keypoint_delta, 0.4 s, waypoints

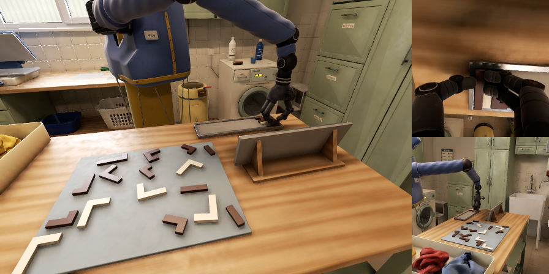R 325 401 811, 0 100 1, -98 0 -22, 12, tips 0 -18 159, 15 16 160, -15 16 160. Camera 430, -1 52 86, 100 1 0

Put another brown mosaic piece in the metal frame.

R500502499489500497512500503t500505498i500496498m500496498
